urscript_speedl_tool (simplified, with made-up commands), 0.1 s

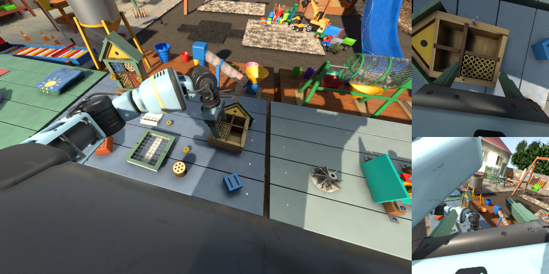R 156 -22 153, -61 7 79, 70 -42 58, 110. L 61 446 354, 33 94 -11, -33 1 -94, 88. Base. Head 15 56. Camera 531, 0 83 56, 100 0 0

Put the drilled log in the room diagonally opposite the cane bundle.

right: speedl(in_tool([0.000, 0.000, 0.000, 0.00, 0.00, 0.00]), a=5)
right: rq_move(0)
left: speedl(in_tool([-0.085, 0.223, -0.073, -0.13, -0.08, 0.31]), a=5)
left: rq_move(57)
set_base([0.000, 0.000, 0.00])
set_head([0.00, 0.00])
